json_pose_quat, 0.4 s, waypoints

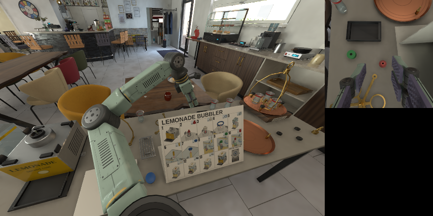R 702 -255 235, 1 -47 -88, -100 -1 0, 42. Base. Camera 241 -14 579, 77 -13 -62, -16 -99 0
{"arm": {"position": [0.702, -0.255, 0.235], "rotation": [0.171, 0.689, -0.683, 0.174], "gripper": 0.042}, "base": [0.000, 0.000, 0.000]}

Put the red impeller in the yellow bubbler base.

{"arm": {"position": [0.686, -0.290, 0.074], "rotation": [0.197, 0.558, -0.794, 0.139]}}
